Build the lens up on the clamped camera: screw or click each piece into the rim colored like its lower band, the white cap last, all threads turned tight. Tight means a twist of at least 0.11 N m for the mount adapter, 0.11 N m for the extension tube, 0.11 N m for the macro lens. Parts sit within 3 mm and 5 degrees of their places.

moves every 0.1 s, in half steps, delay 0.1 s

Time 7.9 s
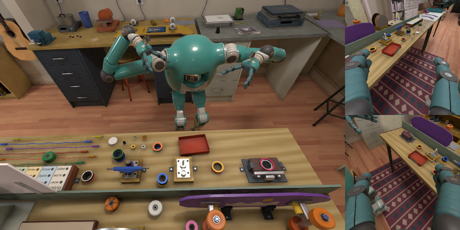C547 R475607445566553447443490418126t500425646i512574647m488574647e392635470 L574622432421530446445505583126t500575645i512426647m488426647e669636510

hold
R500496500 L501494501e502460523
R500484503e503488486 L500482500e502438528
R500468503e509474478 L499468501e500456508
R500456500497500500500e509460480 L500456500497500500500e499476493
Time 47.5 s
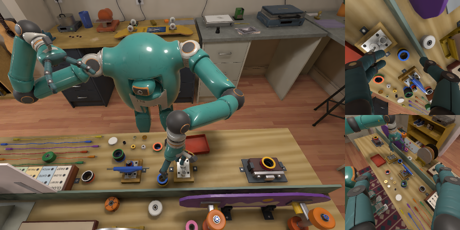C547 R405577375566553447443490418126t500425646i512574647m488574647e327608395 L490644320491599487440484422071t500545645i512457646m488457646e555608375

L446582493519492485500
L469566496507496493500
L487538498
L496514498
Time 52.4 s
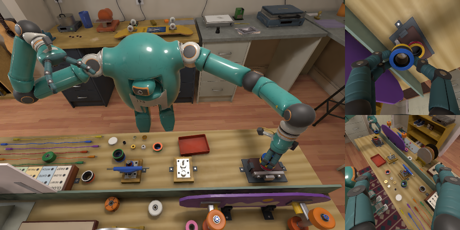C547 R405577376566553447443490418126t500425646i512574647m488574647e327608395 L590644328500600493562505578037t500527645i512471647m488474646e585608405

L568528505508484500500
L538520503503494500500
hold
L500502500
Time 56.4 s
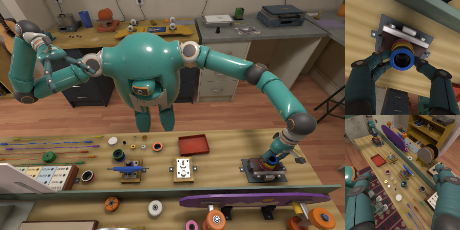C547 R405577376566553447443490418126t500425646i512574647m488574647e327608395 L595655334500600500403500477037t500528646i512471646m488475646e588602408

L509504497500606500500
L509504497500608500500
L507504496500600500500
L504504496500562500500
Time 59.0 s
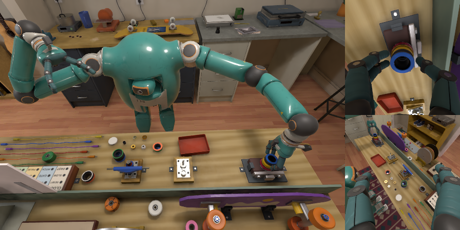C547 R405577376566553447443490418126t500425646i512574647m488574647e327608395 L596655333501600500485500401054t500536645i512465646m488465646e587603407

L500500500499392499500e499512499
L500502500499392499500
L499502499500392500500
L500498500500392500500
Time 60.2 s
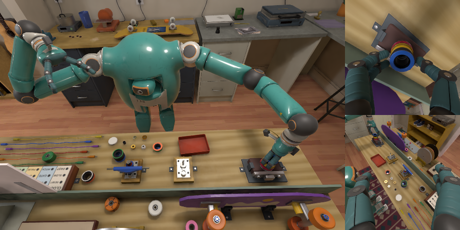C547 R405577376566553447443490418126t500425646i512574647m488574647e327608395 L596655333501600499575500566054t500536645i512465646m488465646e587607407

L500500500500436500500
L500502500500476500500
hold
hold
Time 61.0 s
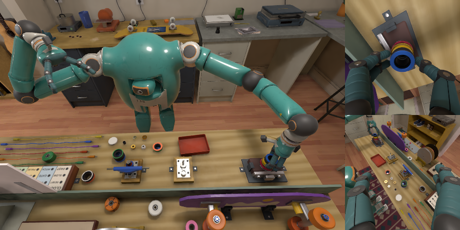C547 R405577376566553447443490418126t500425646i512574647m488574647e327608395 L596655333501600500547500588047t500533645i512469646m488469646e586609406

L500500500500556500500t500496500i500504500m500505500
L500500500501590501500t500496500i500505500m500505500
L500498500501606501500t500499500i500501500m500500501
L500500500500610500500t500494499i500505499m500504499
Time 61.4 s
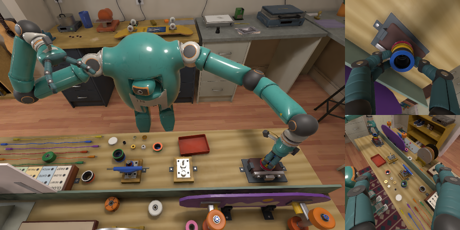C547 R405577376566553447443490418126t500425646i512574647m488574647e327608395 L596655333500600500583500555042t500530646i512471647m488472647e586608406

L500500500500612500500t500487497i500509498m500509498
L501500501501612501500t500483495i500513497m500513496
L501500501501610501500
L501498501500610500500t500484495i500515496m500514496
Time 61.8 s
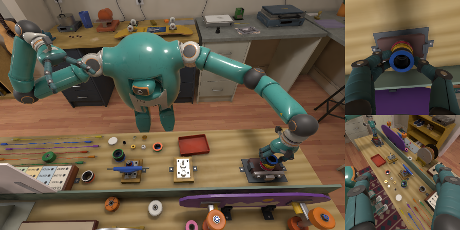C547 R405577375566553447443490418126t500425646i512574647m488574647e327608395 L596655332500600500597500475039t500528645i512471647m488473646e587606406

L501498501500610500500
L501498501500610500500
L503498503500610500500
L504498502501610499500
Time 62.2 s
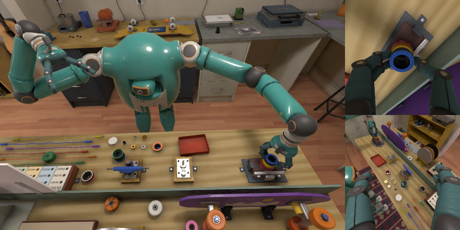C547 R405577375566553447443490418126t500425646i512574647m488574647e327608395 L596655332500600499547499412039t500528645i512472646m488473646e587604407

L504498502501608499500
L504498502501608501500
L506498500501610501500
L506498500500610500500
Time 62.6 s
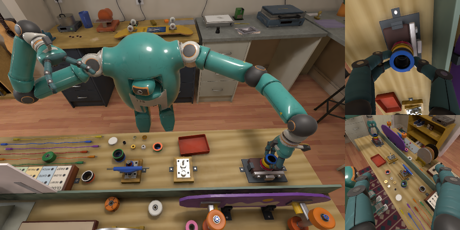C547 R405577376566553447443490418126t500425646i512574647m488574647e327608395 L596655333500600500467500406039t500528645i512472646m488473646e587603407

L506498500500610500500
L506498500500610500500
L507498499500610500500
L506498497500610500500
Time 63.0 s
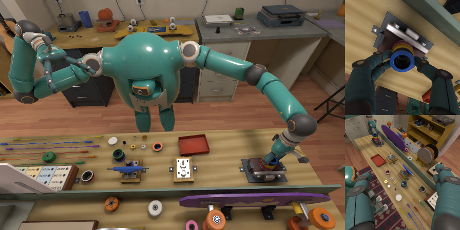C547 R405577376566553447443490418126t500425646i512574647m488574647e327608395 L596655333500600500408500461039t500529645i512472646m488473646e588602407

L506498497500610500500
L504498496500610500500i500512497m500512497
L503498497500610500500
L503498497500602500500
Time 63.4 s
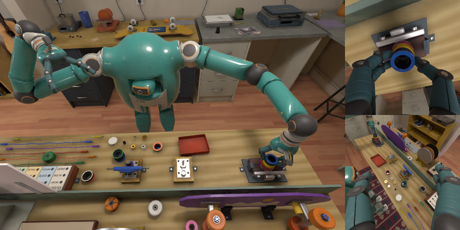C547 R405577376566553447443490418126t500425646i512574647m488574647e327608395 L596656333500600500409500541039t500530645i512473646m488474646e588601407

L503498497500564500500
L503498497499522499500
hold
hold
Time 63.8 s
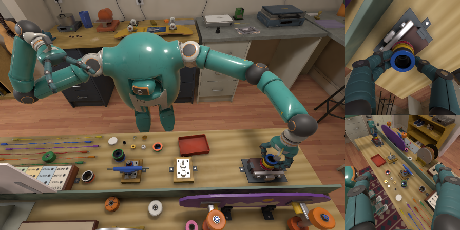C547 R405577376566553447443490418126t500425646i512574647m488574647e327608395 L596656333501600500431501573039t500530645i512473646m488474646e588601407

L500500500500500500500
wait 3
L501498499500498500500t500485496i500510498m500510498
L502498496500496500500t500494499i500504499m500504499
Lt500501500i500499500m500499500
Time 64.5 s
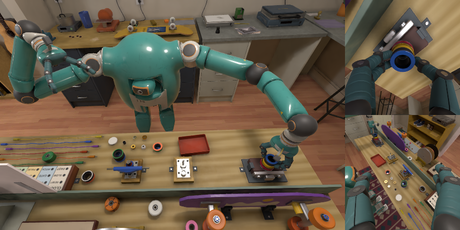C547 R405577376566553447443490418126t500425646i512574647m488574647e327608395 L596656333501600500431500572039t500530645i512473646m488474647e588601407

L500498497499494499500t500502500i500498500m500498500
L500498497499488499500t500502500i500496500m500497500
L500500500499476501500t500503500i500495500m500496500
L500500500499442501500t500504500i500494500m500493500
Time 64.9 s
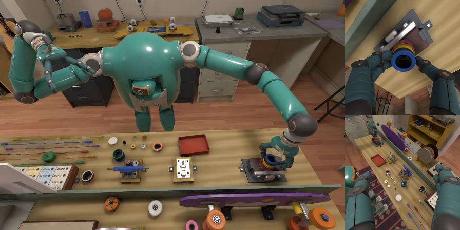C547 R405577376566553447443490418126t500425646i512574647m488574647e327608395 L596655333501600500426501567045t500534646i512470646m488472647e588600407

L500500500500408500500t500504500
L500500500500394500500t500501500
L500500500499392499500
L500502500499390499500
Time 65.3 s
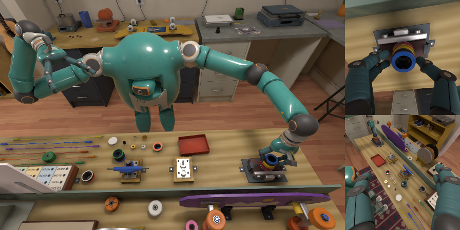C547 R405577376566553447443490418126t500425646i512574647m488574647e327608395 L596655332500600500400500506054t500537646i512466646m488466647e588601407

L500500500499390499500m500499500
L500500500500390500500
L500500500500390500500
L500500500499390499500
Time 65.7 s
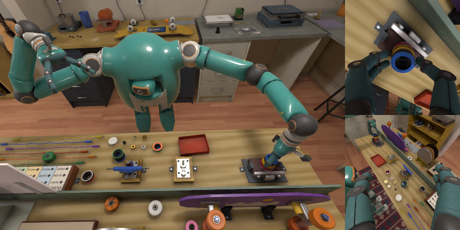C547 R405577376566553447443490418126t500425646i512574647m488574647e327608395 L596655333500600500428500431054t500536646i512465646m488465647e588601407

L500500500499390499500
L500500500500390500500
L500500500500390500500
L500500500499392499500
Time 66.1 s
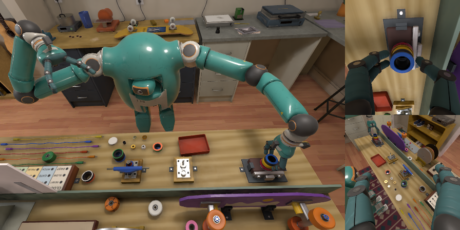C547 R405577376566553447443490418126t500425646i512574647m488574647e327608395 L596655333500600500502500400054t500536646i512465646m488465647e588602407

L500500500499390499500
L500500500500390500500
L500500500500390500500
L500500500499390499500e499512499
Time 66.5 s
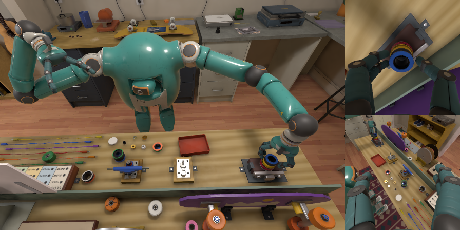C547 R405577376566553447443490418126t500425646i512574647m488574647e327608395 L596655332500600500575500434054t500536646i512465646m488465647e587603407

L500500500499390499500
L500500500500392500500
L500500500500392500500
L499500501500390500500
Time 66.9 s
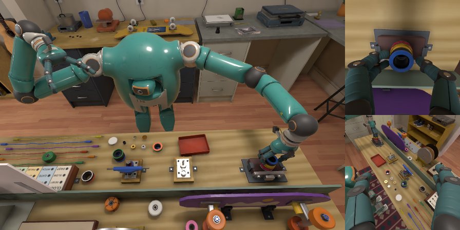C547 R405577376566553447443490418126t500425646i512574647m488574647e327608395 L596655332501600500600499510054t500536646i512465646m488465647e587605407

L499500501499390499500
L500500500499390499500
L501500499500396500500
L501500499500436500500
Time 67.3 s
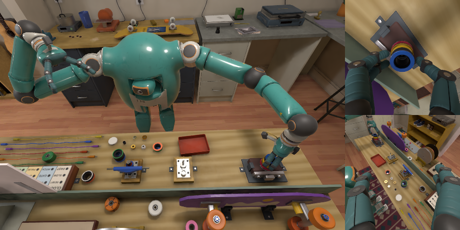C547 R405577376566553447443490418126t500425646i512574647m488574647e327608395 L596655333501600500561500579054t500536646i512465646m488465647e587606407

L499500499
L497500500500496500500
L500500500500500500500
L500500500t500496500i500504500m500504500
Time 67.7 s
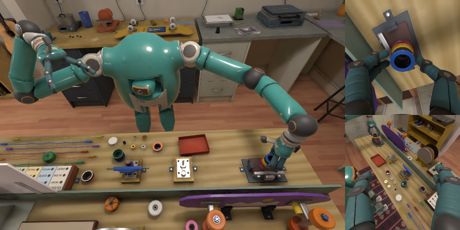C547 R405577376566553447443490418126t500425646i512574647m488574647e327608395 L596655333501600500544500590054t500536646i512465646m488465647e587606406

L500500500500502500500t500495500i500505500m500505500
L500500500500506500500t500495500m500505500
L500500500500512500500t500495500i500505500m500505500
L500500500500522500500t500495500i500505500m500505500
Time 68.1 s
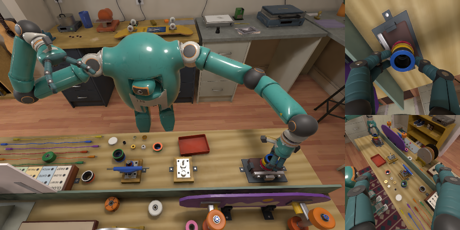C547 R405577376566553447443490418126t500425646i512574647m488574647e327608395 L596655333501600500547500588045t500532646i512470646m488470647e587606406

L500500500500554500500t500499500i500505500m500505500
L500500500500586500500i500499500m500505500
L500500500501600501500t500495499i500502500m500502500
L501500501501604501500t500488497i500507498m500506498
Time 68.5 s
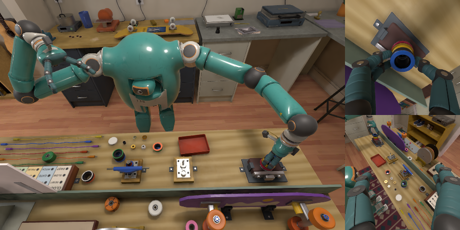C547 R405577376566553447443490418126t500425646i512574647m488574647e327608395 L596655332501600500582499557042t500531646i512471647m488473647e587605407

L501500501501604501500t500482495i500512497m500511497
L500500500500604500500t500483494i500513496m500513496
L500500500500606500500t500483495i500514497
L500498500500606500500m500514496
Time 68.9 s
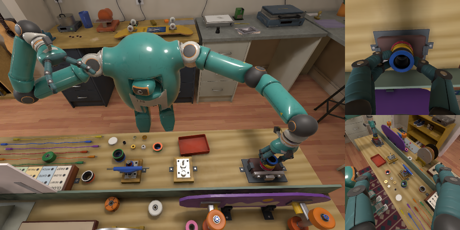C547 R405577375566553447443490418126t500425646i512574647m488574647e327608395 L596656332501600500598499482038t500528645i512472646m488473647e587604407

L501498501501604501500
L501498501501604501500
L501498501500604500500
L503498503500606500500
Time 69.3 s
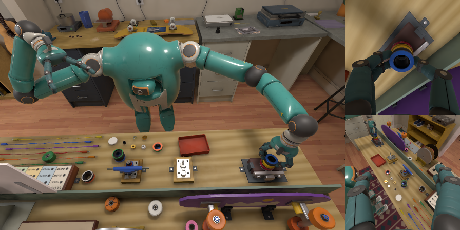C547 R405577375566553447443490418126t500425646i512574647m488574647e327608395 L596656332500600500556500417038t500528645i512472647m488473647e587603407

L504500502500606500500
L504500502500604500500
L504498502501604499500
L506498500501604499500
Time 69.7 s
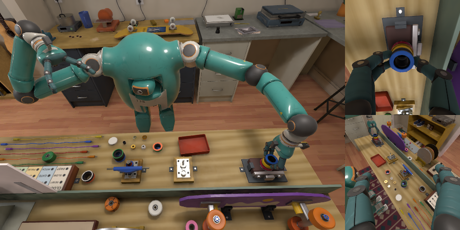C547 R405577376566553447443490418126t500425646i512574647m488574647e327608395 L596656333500600500481500402038t500528645i512472647m488473647e588602407

L506498500500604500500
L506498500500604500500
L506500500500604500500
L506500497500604500500
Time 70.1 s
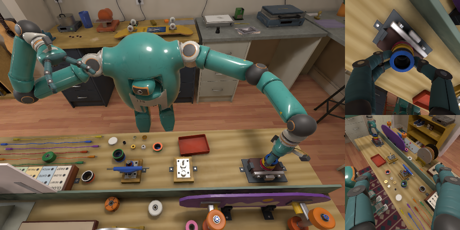C547 R405577376566553447443490418126t500425646i512574647m488574647e327608395 L596656333501600500417500444038t500528645i512473647m488473647e588601407

L506498497500604500500
L506498497500602500500
L506498497500588500500
L504498496500570500500
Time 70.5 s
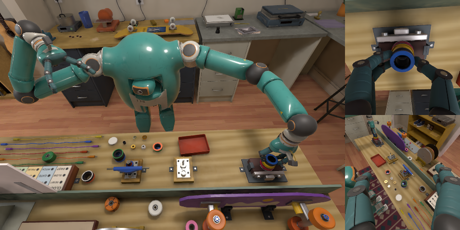C547 R405577376566553447443490418126t500425646i512574647m488574647e327608395 L596656333500600500402500518038t500529646i512473647m488474646e588600407

L503498497500552500500
L503498497499536499500
L503498497499520499500
hold
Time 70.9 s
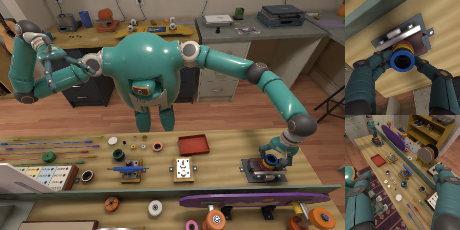C547 R405577376566553447443490418126t500425646i512574647m488574647e327608395 L596656333500600500414500551038t500529646i512473647m488474646e588600407

hold
L503498497500514500500
L503498497500528500500t500483495i500511497m500511497
L502498496499520499500
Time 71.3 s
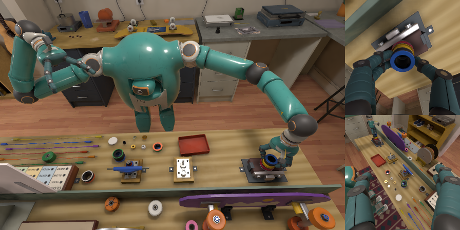C547 R405577376566553447443490418126t500425646i512574647m488574647e327608395 L596656333500600500419500558038t500529646i512473647m488474646e588600407

L502498496499508499500
Lt500484495i500510497m500510497
hold
L503498497499502499500
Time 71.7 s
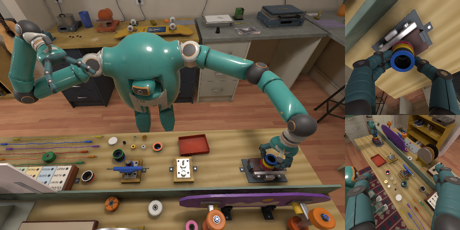C547 R405577376566553447443490418126t500425646i512574647m488574647e327608395 L596656333501600500423500563038t500529646i512473647m488474646e588600407

L503498497500516500500
L503498497500528500500
L502498496499522499500
hold
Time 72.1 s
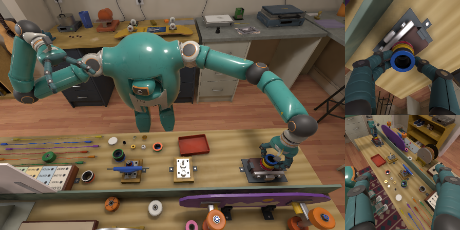C547 R405577376566553447443490418126t500425646i512574647m488574647e327608395 L596656333501600501432500573038t500529645i512473646m488474646e588600407

hold
L503498497499512501500t500481495i500511497m500511497
L503498497499522501500t500480494i500513497m500513497
L503498497499516499500m500513496
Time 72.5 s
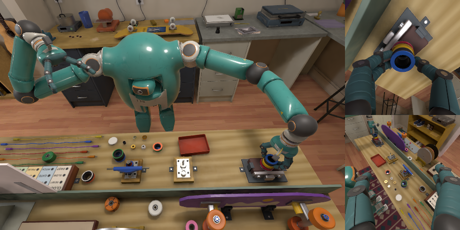C547 R405577376566553447443490418126t500425646i512574647m488574647e327608395 L596656333500600500437500578038t500529646i512473646m488475646e588600407

Li500513496
hold
hold
L501498499500504500500t500489498i500507499m500506499
L501496499t500499500i500500501m500500501
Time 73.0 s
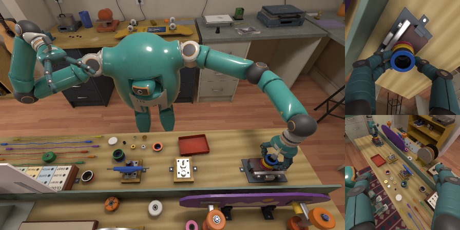C547 R405577376566553447443490418126t500425646i512574647m488574647e327608395 L596656333501600500441500581038t500530646i512473646m488475646e588600407

L501490499t500502500i500499500m500498500
L500480497t500502500i500498500m500497500
L494462497t500503499i500496499m500496499
L482448501t500507500i500492500m500491500
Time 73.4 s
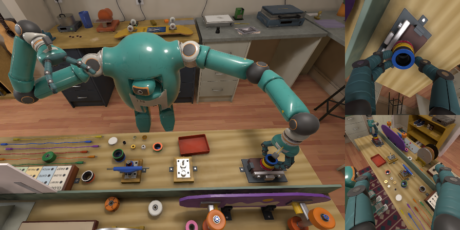C547 R405577376566553447443490418126t500425646i512574647m488574647e327608395 L596653333501600500442501581044t500533646i512472647m488472647e588599407

L442454505494494500500t500515500i500484500m500483500
L401468511489484500500t500512500i500486500e515496530
L383484516480472502500
L381492516473462506500
